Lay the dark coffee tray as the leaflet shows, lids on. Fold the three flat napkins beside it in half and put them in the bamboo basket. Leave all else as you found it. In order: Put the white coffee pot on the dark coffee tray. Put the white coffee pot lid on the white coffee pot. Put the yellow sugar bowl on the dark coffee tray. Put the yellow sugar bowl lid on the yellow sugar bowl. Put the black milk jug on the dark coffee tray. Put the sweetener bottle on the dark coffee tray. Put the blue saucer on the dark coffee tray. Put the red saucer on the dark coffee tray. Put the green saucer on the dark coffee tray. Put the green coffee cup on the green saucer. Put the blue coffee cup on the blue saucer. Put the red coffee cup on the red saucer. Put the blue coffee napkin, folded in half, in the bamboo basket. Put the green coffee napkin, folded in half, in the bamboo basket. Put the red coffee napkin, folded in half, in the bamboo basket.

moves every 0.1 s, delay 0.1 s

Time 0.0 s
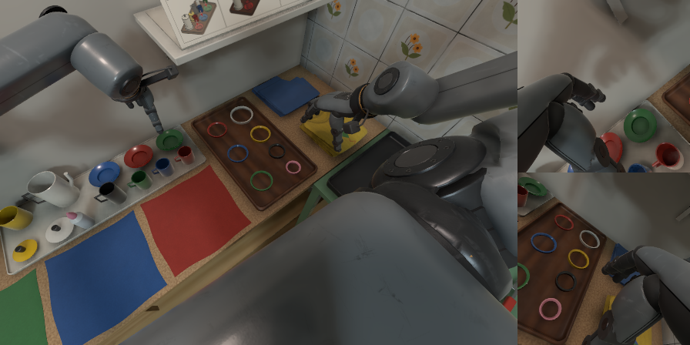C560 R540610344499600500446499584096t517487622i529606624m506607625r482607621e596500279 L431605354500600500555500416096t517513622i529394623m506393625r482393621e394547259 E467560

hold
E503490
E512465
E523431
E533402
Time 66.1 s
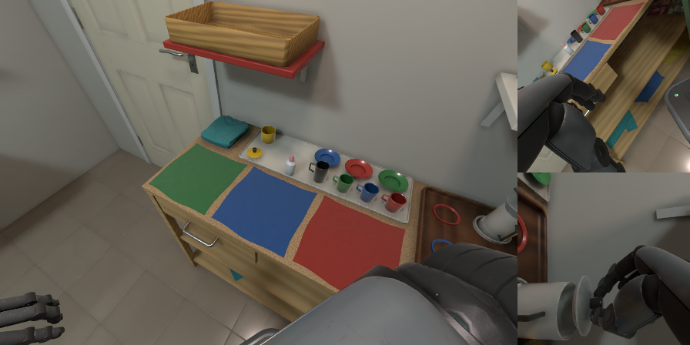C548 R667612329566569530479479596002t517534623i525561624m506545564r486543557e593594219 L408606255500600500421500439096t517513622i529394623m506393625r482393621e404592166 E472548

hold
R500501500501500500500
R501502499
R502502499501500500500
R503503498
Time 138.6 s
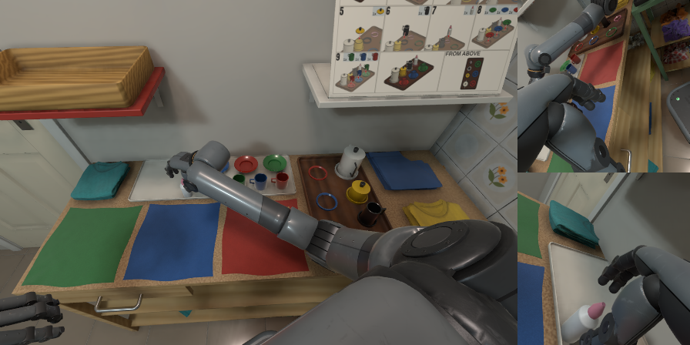C548 R437640371479597515418474552063t517506624i527586625m506585625r487540566e539615300 L408605255500600500421500439096t517513622i529394623m506393625r482393621e404591166 E472548

R500505500t499502500i500497500
R500506500t500501499
R500506500t500502500
R500505501t500503500
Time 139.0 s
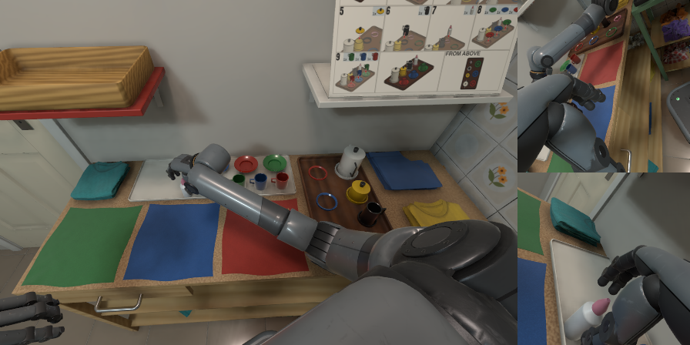C548 R437643371478597515418474552059t517508624i527583625m506583625r487540566e539615300 L408605255500600500421500439096t517513622i529394623m506393625r482393621e404591166 E472548

R500505501501500501500t500507500i500496500m500497500r500500499
R500505500t500502500i500500499m500501500r500500501
R500506499500500500500i500501500m500501500
R500506500r500500501
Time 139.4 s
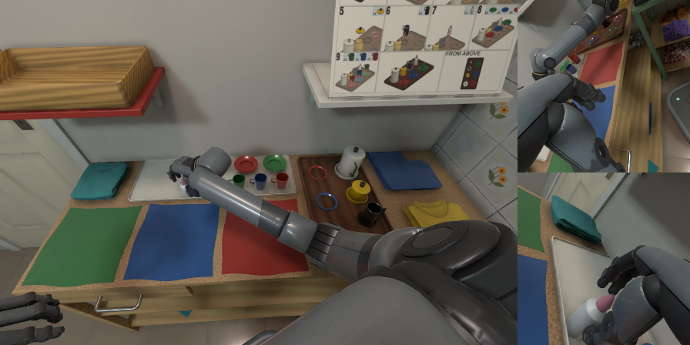C548 R437645371478596516419473551052t517512624i527581625m506582625r487540566e539615299 L408605255500600500421500439096t517513622i529394623m506393625r482393621e404591166 E472548

R500506500
R500505500
R500505500
R501506500
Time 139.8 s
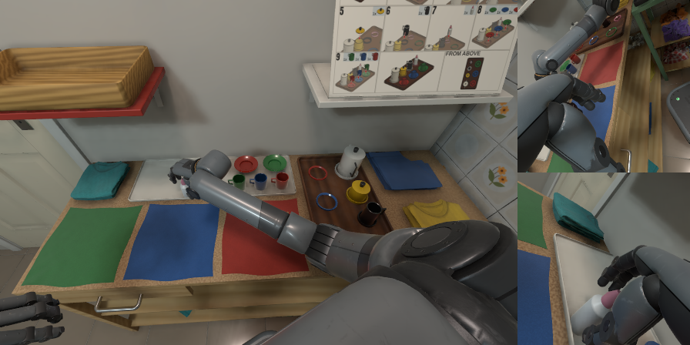C548 R436647371478596515418473551056t517511624i527583625m506583625r487540567e539615299 L408605255500600500421500439096t517513622i529394623m506393625r482393621e404591166 E472548

R501506500
R500504500
R500502500
hold
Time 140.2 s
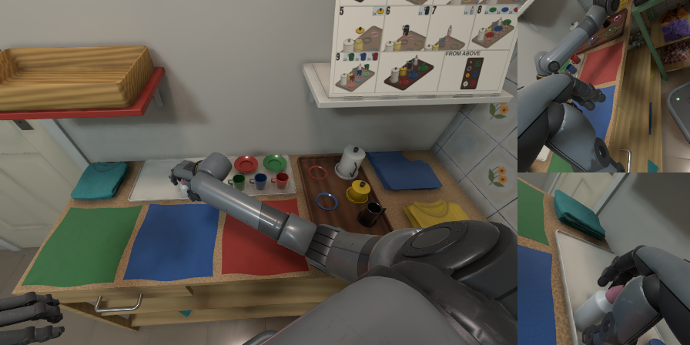C548 R437649371478596515418473551056t517511624i527583625m506583625r487540567e539616298 L408605255500600500421500439096t517513622i529394623m506393625r482393621e404591166 E472548

hold
Rt500503500i500497500m500496500
R500500500t500504500i500496500m500495500
Ri500496500m500495500
Rt500504500i500495500m500495500
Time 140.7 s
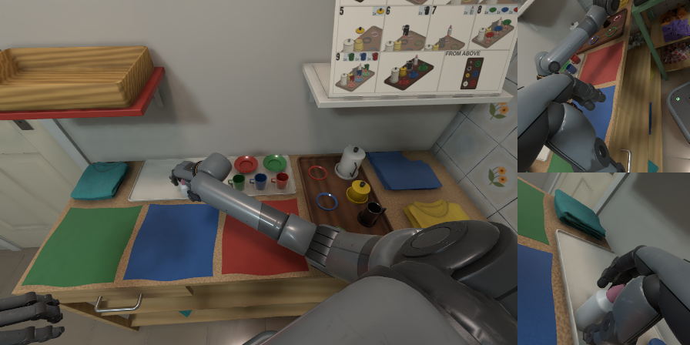C548 R437650371478596515418473551050t517513624i527580625m506579625r487540567e539616298 L408605255500600500421500439096t517513622i529394623m506393625r482393621e404591166 E472548

Rt500504500i500495500m500495500
Rt500504500i499494500m500495500
Rt500504500i499494500m500495500
Rt500505500i499494500m500495500
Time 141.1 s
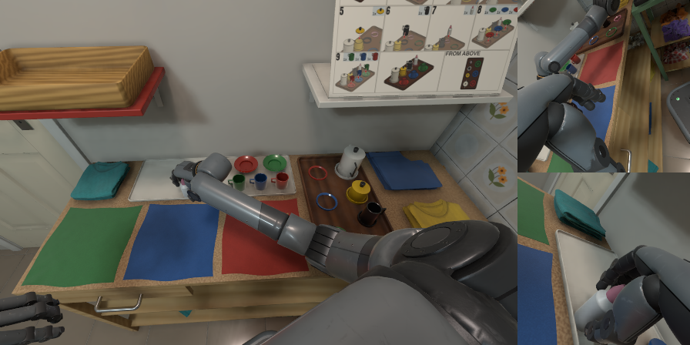C548 R437650371478596515418473551038t517518624i526573625m506573625r487540567e539616298 L408605255500600500421500439096t517513622i529394623m506393625r482393621e404591166 E472548

Rt500505500i499494500m500495500
Rt500505500i499494500m500495500
Rt500505500i499493500m500495500
Rt500501500i500499500m500494500
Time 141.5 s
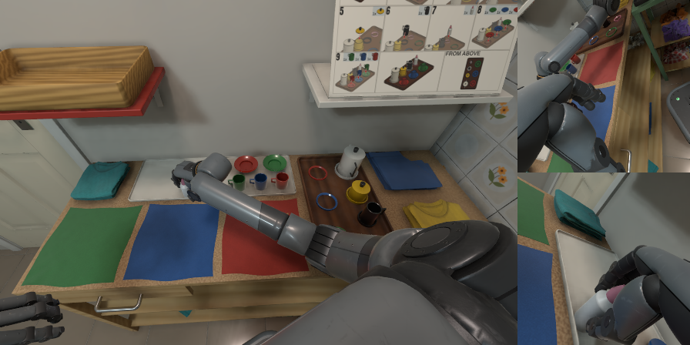C548 R436650371478596515418473551030t517522624i525568626m506568625r487540567e539616298 L408605255500600500421500439096t517513622i529394623m506393625r482393621e404591166 E472548

Rt500506499i500496499m500498499r500500499
Rt501511497i500495498m500498498r500500497
Rt501513497i500494498m500497498
Rt501511498r500500497
Rr500500497
Rr500500497
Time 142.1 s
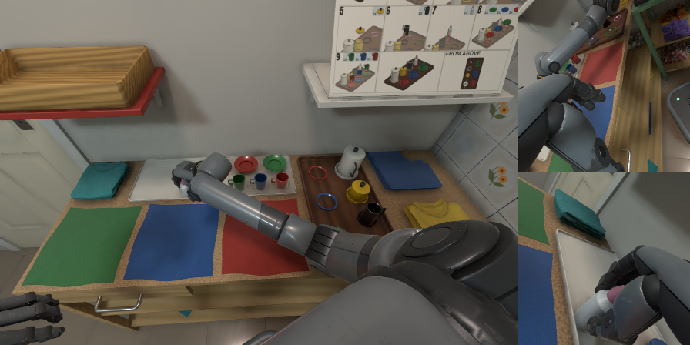C548 R437650371478596515418473551028t516523624i525567625m506567624r487540564e539616298 L408605255500600500421500439096t517513622i529394623m506393625r482393621e404591166 E472548

Rr500500497
Rr500500497
Rt501511498
R500497500r500501497
R500490500
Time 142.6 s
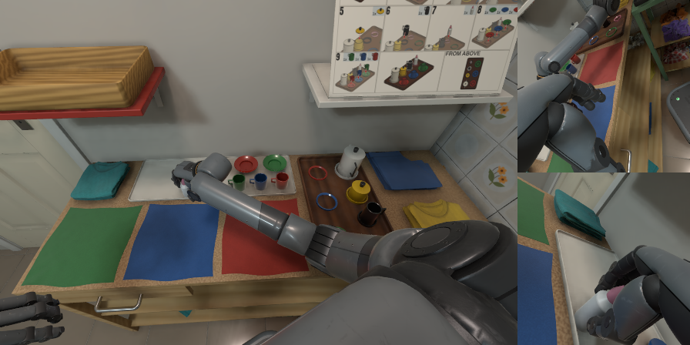C548 R437650371478596515418473551028t516523624i525567625m506567624r487540559e539616298 L408605255500600500421500439096t517513622i529394623m506393625r482393621e404591166 E472548

R503483499500501500500t502512498
R513479495500504500500i499494499m500496499r500501499
R525480491500507500500t502513497i499493498m500495498
R536487487500510500500r500502499
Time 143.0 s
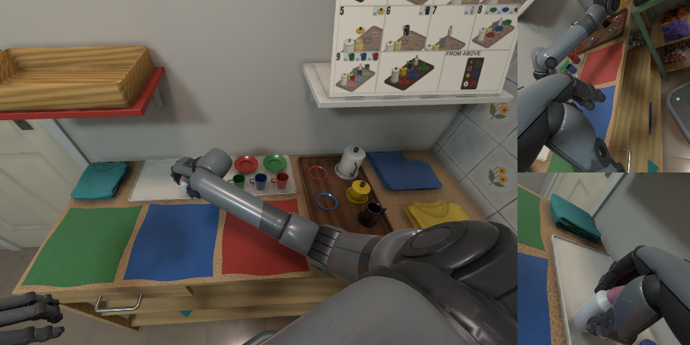C548 R440642369478596516421473555028t517523624i525567625m506567624r487542557e543617296 L408606255500600500421500439096t517513622i529394623m506393625r482393621e404591166 E472548

R542494484499512500500
R544497483499513500500
R544498484499514499500
R545498485499514499500
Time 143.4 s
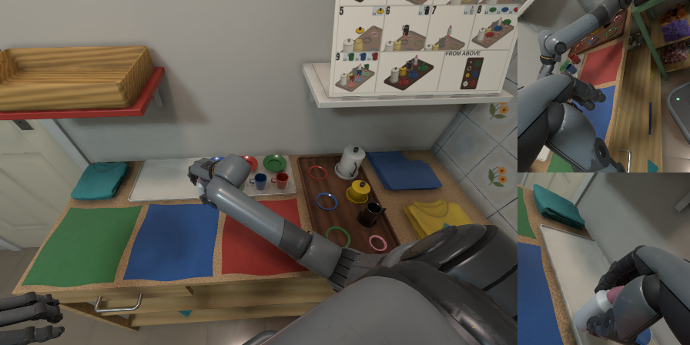C548 R456640364480596519430473566027t517523624i525567625m506567624r486543556e551622285 L408605255500600500421500439096t517513622i529394623m506393625r482393621e403591166 E472548

R546498486500514499500
R546499488500515499500
R547500491500516500500
R546501493500516500500
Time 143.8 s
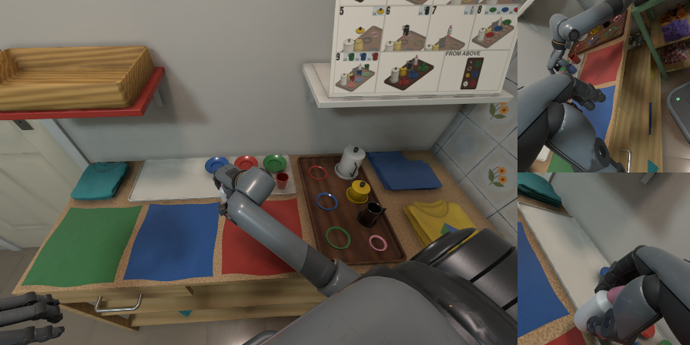C548 R476639358485596522446474580027t517523624i525567625m506567624r486543556e560624270 L408605255500600500421500439096t517513622i529394623m506393625r482393621e404591166 E472548

R546501494499517499500
R546501495499517499500
R546502496500517499500e512495474
R546502496500518499500e516493479
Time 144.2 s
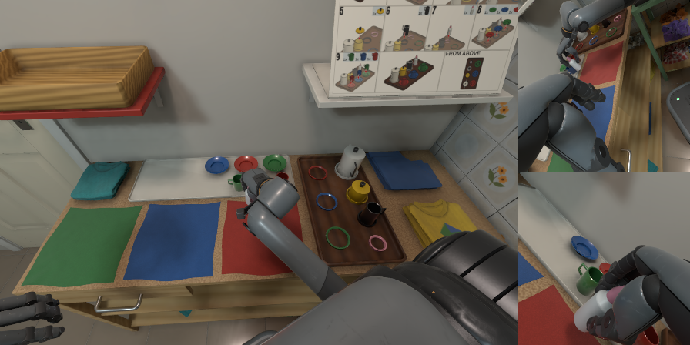C548 R496639355490597524467474591027t517523624i525567625m506567624r486543556e565623256 L408605255500600500421500439096t517513622i529394623m506393625r482393621e404591166 E472548

R546501496500518499500e515493481
R545501496500517499500
R545501495500517499500
R545500495500517499500e507493481
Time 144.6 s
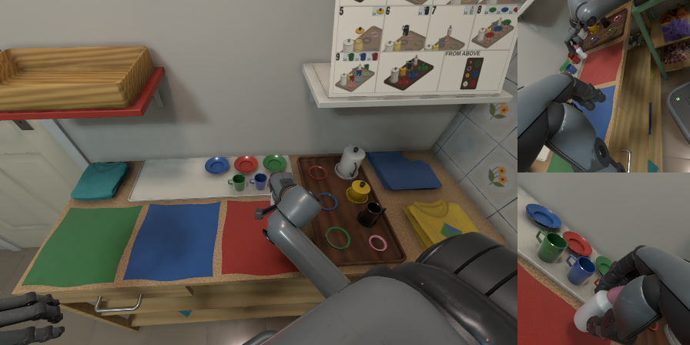C548 R518640354498597526495474596027t517523624i525567625m506567624r486543556e570620244 L408606255500600500421500439096t517513622i529394623m506393625r482393621e403591166 E472548

R546501495500517499500e513491486
R545501494500517500500e511491486
R544501491500517500500e505492482
R543501487500518499500e506491482
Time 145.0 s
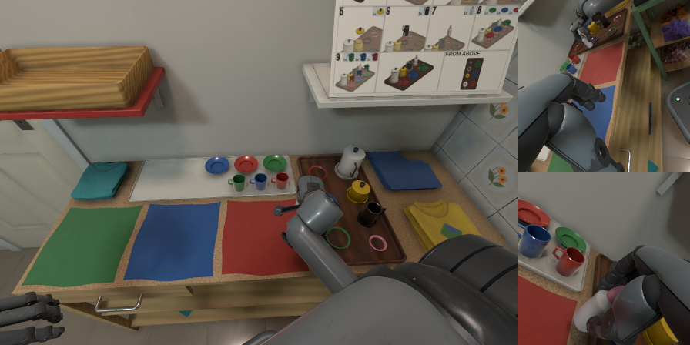C548 R536640352504597526516474595027t517523624i525567625m506567624r486543556e574617239 L408606255500600500421500439096t517513622i529394623m506393625r482393621e404591166 E472548

R540500484500517499500e511489483
R539500481500517499500e507488480
R539501479500517499500e503488479
R537501477500518500500e507486480
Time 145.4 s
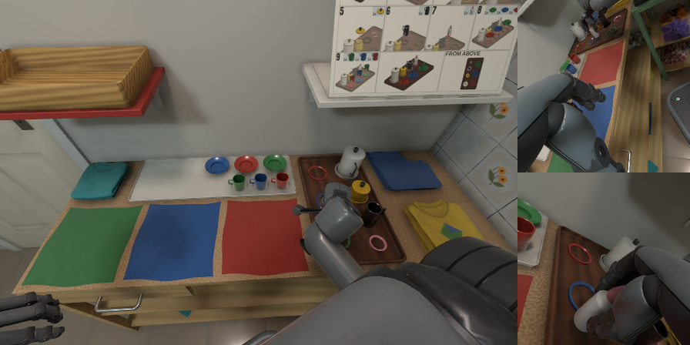C548 R554640345510596524540474588027t517523624i525567625m506567624r486543556e578612230 L408606255500600500421500439096t517513622i529394623m506393625r482393621e404591166 E472548

R536500475500518500500e506486480
R535500475500517499500e504486481
R535501476500517499500e505485483
R534501477500516499500e505485485
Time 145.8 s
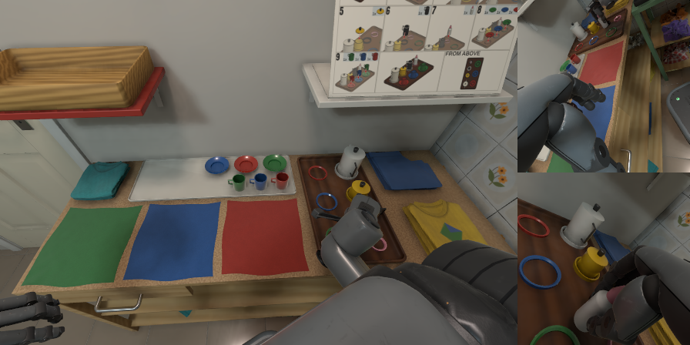C548 R570641334516596521562474574027t517523624i525567625m506567624r486543556e580606221 L408606255500600500421500439096t517513622i529394623m506393625r482393621e404591166 E472548

R533501478500515499500e500488485
R529502483501512500500e499491488
R524503488500509500500e504492493
R518505494t500513497m500496499e506493497
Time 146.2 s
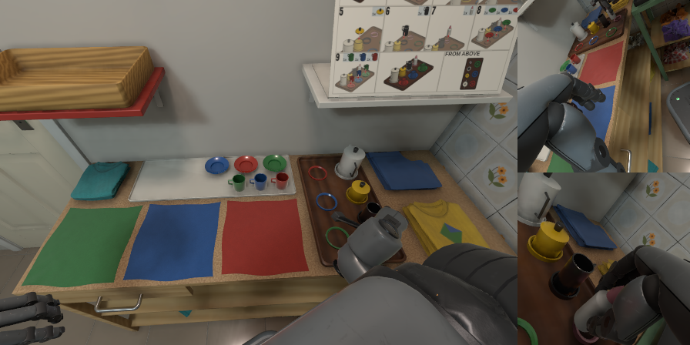C548 R584641326520596518576473559027t517523624i525567625m506567624r486543556e581600215 L408606255500600500421500439096t517513622i529394623m506393625r482393621e404591166 E472548

R512505499e504496499
R506503500e502499500
Re501500500
hold
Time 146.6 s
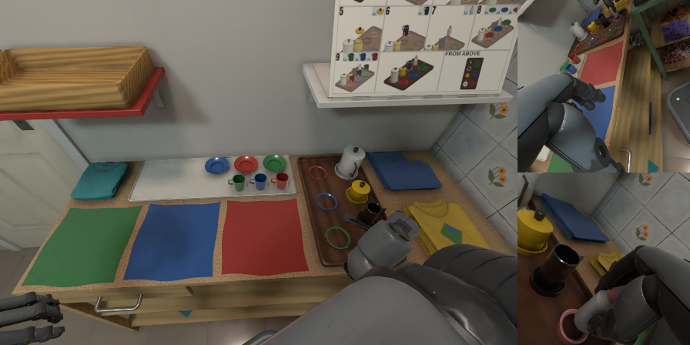C548 R590643324521596517578473556027t516523624i525567625m506567624r486543556e582598214 L408606255500600500421499439096t517513622i529394623m506393625r482393621e403591166 E472548

hold
hold
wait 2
R499501501
R499503502500500501500
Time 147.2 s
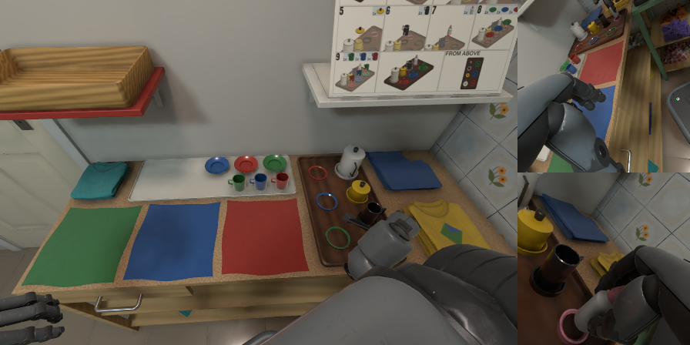C548 R590643324521596517578473556027t516523624i525567625m506567624r486543556e582599214 L408605255500600500421500439096t517513622i529394623m506393625r482393621e404591166 E472548

R499505502500500503500t502513498
R500506501
R500505500499500501500
R500505500499500501500
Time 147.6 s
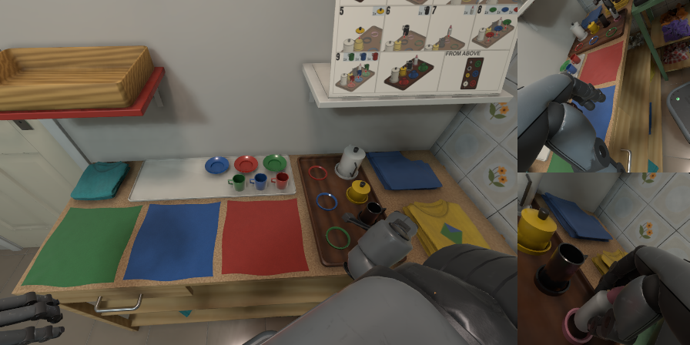C548 R589645325518597517579475557027t516523624i525567625m506567624r486543556e582599214 L408605255500600500421499439096t517513622i529394623m506393625r482393621e404591166 E472548

R500505500
R500505500
R500505500
R500506500
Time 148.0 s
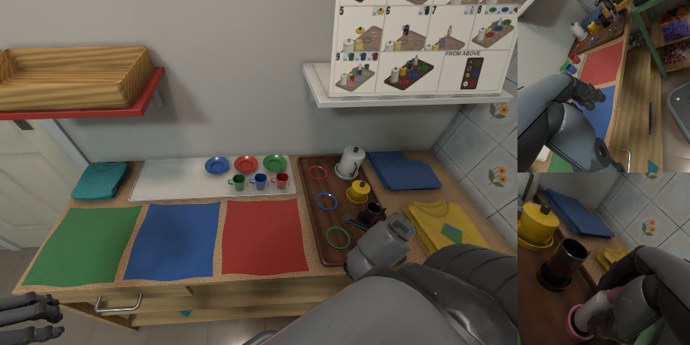C548 R589648325517597516579477557027t516523624i525567625m506567624r486543556e582600215 L408605255500600500421500439096t517513622i529394623m506393625r482393621e404591166 E472548

R500506500
R500504500
R500503500t503513497
R500503500
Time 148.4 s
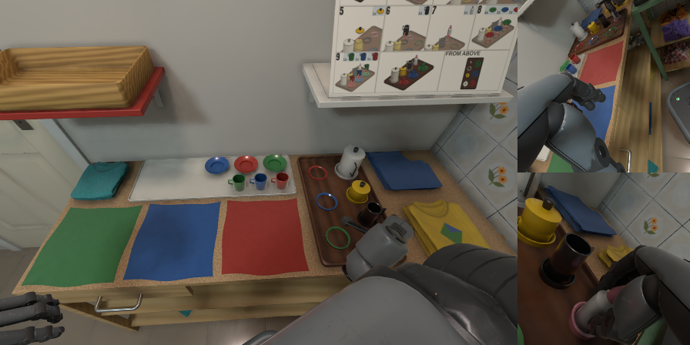C548 R589650325517597516579476557027t516523624i525567625m506567624r486543556e582600215 L408605255500600500421500439096t517513622i529394623m506393625r482393621e404591166 E472548

R500500500
hold
hold
hold
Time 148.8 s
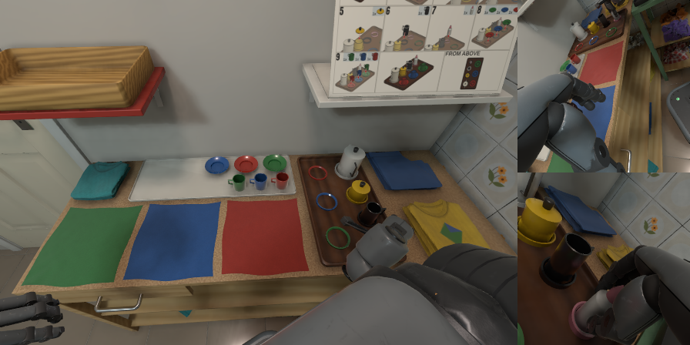C548 R589650325517597516579477557027t517523624i525567625m506567624r486543556e581600215 L408605255500600500421500439096t517513622i529394623m506393625r482393621e404591166 E472548

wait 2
Rt501509498i500495499m500497499
Rt500503500i500499500m500499500
Rt500499500i500501500m500501500
Rt500499500i500501500m500502500
Rt500498500i500502500m500502500
Rt500498500i500502500m500503500
Rt500494500i501507500m500506500r500499502
Rt500490500i501511500m500511500r500498506
